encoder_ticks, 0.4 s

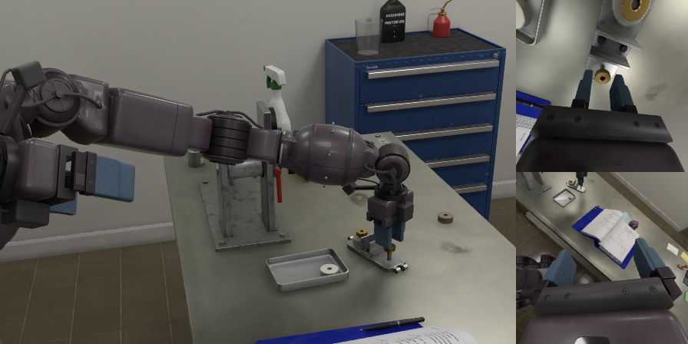R joints 62 51 -29 120 -86 61 -25, 497 -40 500, 21 85 -48, 92 -1 38, 94. L joints 27 61 -14 43 -117 82 -41, 503 734 68, 0 0 -100, 24 97 0, 31. Torso joints 360. Camera 1025 -474 800, -53 75 -40, 82 56 -4
2757,2627,1713,3414,1069,2742,1762,94,2357,2743,1888,2540,718,2980,1584,31,360

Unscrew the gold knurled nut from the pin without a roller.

2756,2627,1713,3414,1069,2742,1762,94,2368,2764,1821,2536,779,2959,1000,31,360
